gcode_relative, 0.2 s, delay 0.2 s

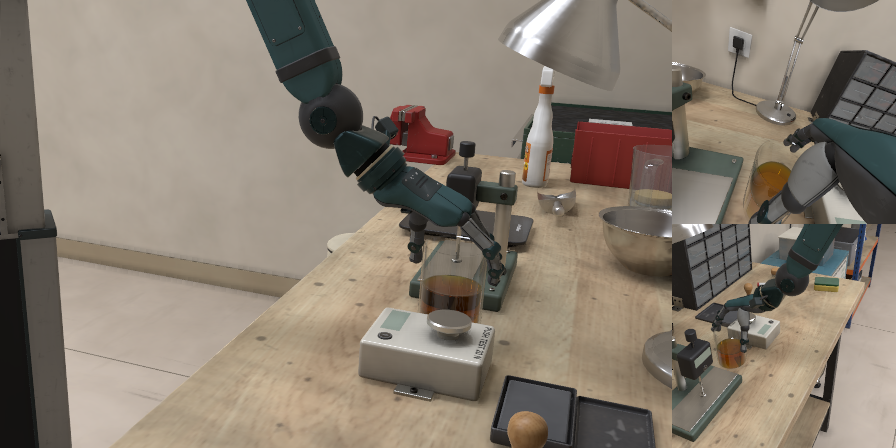R 469 558 983, -10 39 -91, 90 43 9, 96, tips 15 -10 123, 21 104 125, 4 104 125. Camera 1164 55 1285, -86 42 -29, 43 90 4

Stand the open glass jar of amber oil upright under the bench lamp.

G91 G1 X3.5 Y-8.5 Z21.1 A0.0 B0.0 C-0.3 S96.0
